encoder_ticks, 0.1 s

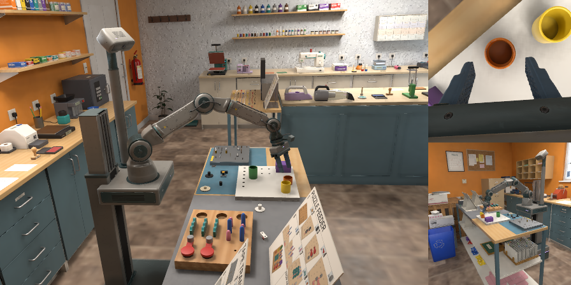R joints -22 56 -26 63 9 50 40, 770 65 105, 28 -20 -94, -58 -81 0, 60. Torso joints 532. Base. Camera 592 -1513 814, -10 94 -34, 99 9 -4
1795,2685,1756,2763,2151,2615,2506,60,532,0,0,2048

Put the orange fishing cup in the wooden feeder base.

1797,2689,1757,2762,2153,2611,2506,60,532,0,0,2048
